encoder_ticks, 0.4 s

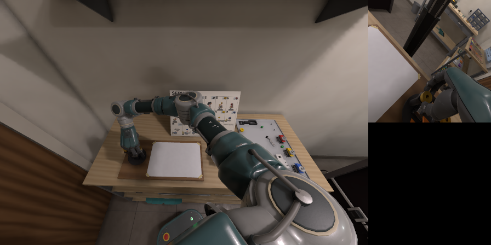R joints 76 11 -96 58 115 -93 -119, 506 20 125, 0 0 -100, -96 27 0, 19, tips 15 30 124, 24 65 126, 6 64 125, -10 40 63, -21 39 57. Torso joints 786. Base. Head -29 50. Camera 122 -39 702, 56 -31 -77, -49 -87 0
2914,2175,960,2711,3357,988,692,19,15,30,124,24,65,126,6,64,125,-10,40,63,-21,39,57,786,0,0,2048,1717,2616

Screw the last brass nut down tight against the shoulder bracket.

2885,2334,996,2905,3356,1270,1113,4,17,45,120,23,57,124,6,58,124,-10,40,59,-21,39,55,786,0,0,2048,1718,2616
